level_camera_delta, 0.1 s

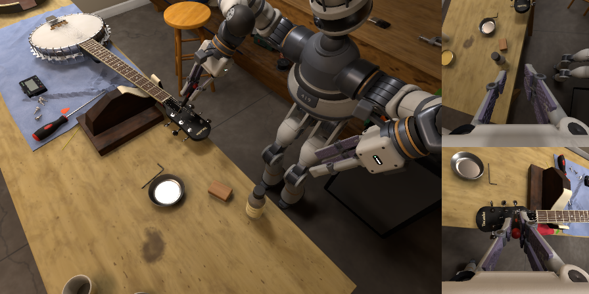R -84 508 556, -57 81 -18, -66 -31 68, 13. L 208 447 278, -51 83 22, 61 17 77, 35. Camera 670, 0 81 58, 100 0 0

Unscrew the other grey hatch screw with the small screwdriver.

R499501499502501501487 L500500500
